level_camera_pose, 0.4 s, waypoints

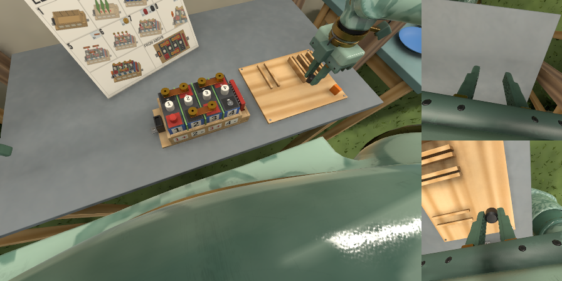R 301 382 360, 0 100 0, 34 0 -94, 21. L -452 323 106, 0 100 0, -98 0 -21, 42. Base. Head -20 68. Camera 497, 0 92 38, 100 0 0
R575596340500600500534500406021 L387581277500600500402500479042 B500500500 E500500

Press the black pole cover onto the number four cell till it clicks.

R540584330500600500534500406000 E501500
